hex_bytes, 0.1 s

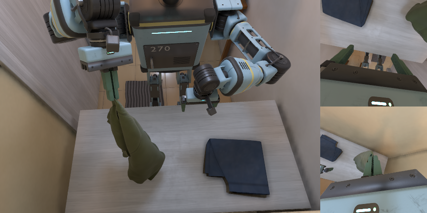R -133 452 270, 3 79 -62, -78 -37 -51, 3. L 130 777 397, 0 100 0, -100 0 -4, 110. Base. Camera 1153, -3 89 46, 100 3 0

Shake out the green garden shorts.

8187FB80C7F17FE8D4F60800800800800800800000800800800
